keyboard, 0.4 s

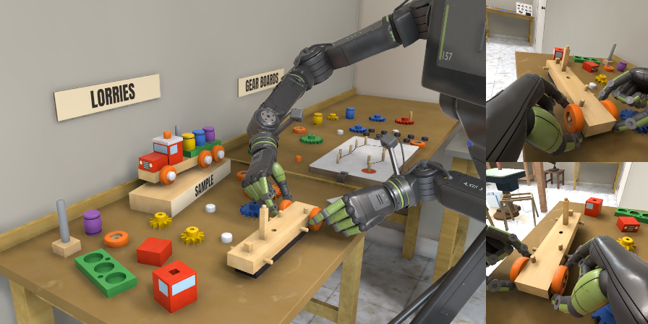R 85 409 864, 43 79 -44, -57 -14 -81, 27, tips 15 18 125, 15 75 126, 6 45 63, -10 43 56, -22 41 51. L 157 410 816, -74 59 33, 55 24 80, 27, tips 15 -18 124, 15 -75 125, 6 -45 63, -10 -43 56, -22 -42 51. Base. Camera 1244, 0 34 94, 100 -1 0

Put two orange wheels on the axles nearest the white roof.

R> z9 thumb 0 -8 0 index 0 8 0 middle 0 -1 5 ring 0 -1 5 little 1 -2 4 L> z8 thumb 0 7 0 index 0 -7 0 middle 0 1 2 ring 0 1 1
